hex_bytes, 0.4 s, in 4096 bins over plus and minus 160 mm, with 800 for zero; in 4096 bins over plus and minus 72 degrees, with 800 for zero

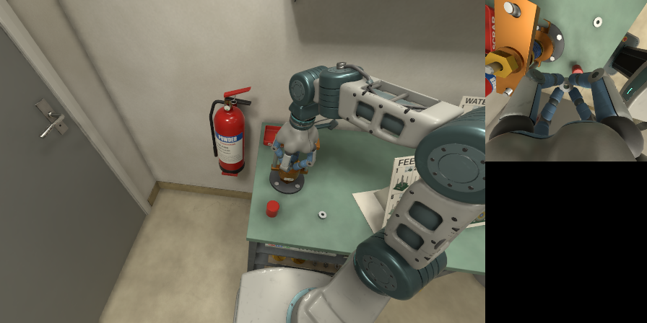R 145 521 419, 0 100 0, -52 0 -86, 20, tips 0 -19 157, 20 0 157, 0 20 158, -20 0 157. Base. Camera 1559, 0 78 63, 100 0 0

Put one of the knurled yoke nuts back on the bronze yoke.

5DA5AB60C7FA7FC445F7C800800800800800800800800800800800800800800800
